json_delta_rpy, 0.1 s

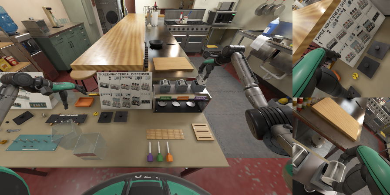R 653 -381 1091, -1 1 -100, 100 0 -1, 48, tips 14 14 124, 23 77 125, 6 77 125, -10 43 55, -22 42 51. L 454 385 1065, 1 1 -100, -90 43 0, 96, tips 15 12 123, 21 -106 124, 4 -106 125, -13 -107 122, -28 -104 102. Base. Head 0 45. Camera 87 0 1458, 70 0 -71, 0 -100 0

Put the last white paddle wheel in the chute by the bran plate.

{"right": {"position": {"x": 0.6, "y": 0.0, "z": -8.5}, "grip": 0.34}}
